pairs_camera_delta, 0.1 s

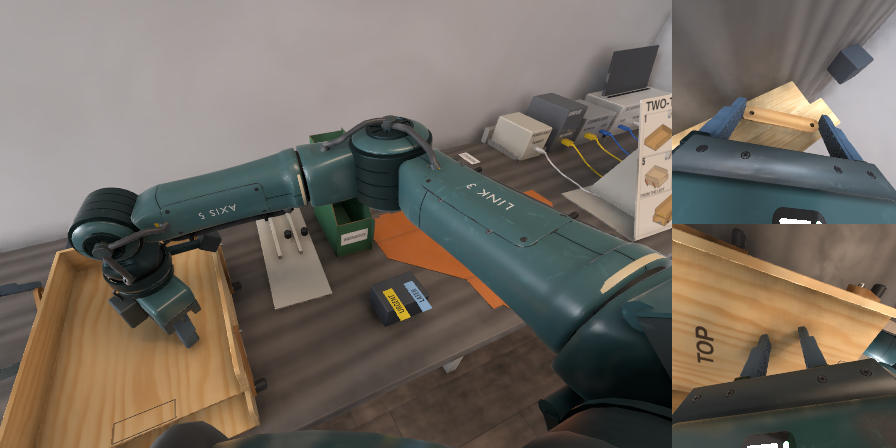R -232 156 464, 0 74 67, 81 39 -44, 40. L -467 152 488, 36 -6 93, -30 -95 5, 100. Base. Head -23 42. Camera 497, 0 -75 -67

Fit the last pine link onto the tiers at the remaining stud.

R: position x=+0 y=+5 z=+5 rotation rx=+0.1 ry=-0.1 rz=+0.1 grip=-1 | L: position x=+0 y=+0 z=+1 rotation rx=-0.1 ry=+0.0 rz=+0.0 grip=-9 | base forward=+0 left=+0 turn_left=+0.0
